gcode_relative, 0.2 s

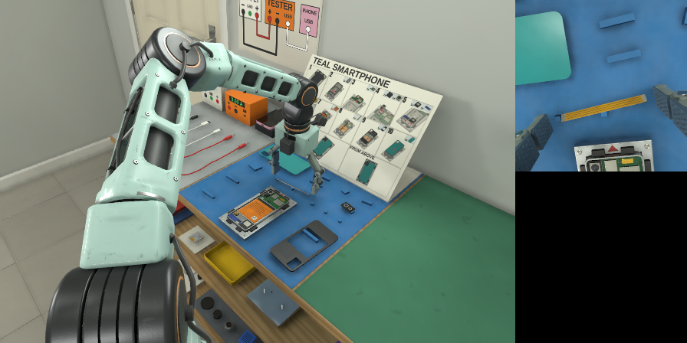R 666 -64 29, 10 -1 -99, -41 -91 -3, 122. Base. Camera -120 -171 647, 77 21 -60, 26 -96 0

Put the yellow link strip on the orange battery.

G91 G1 X-0.1 Y0.0 Z-2.0
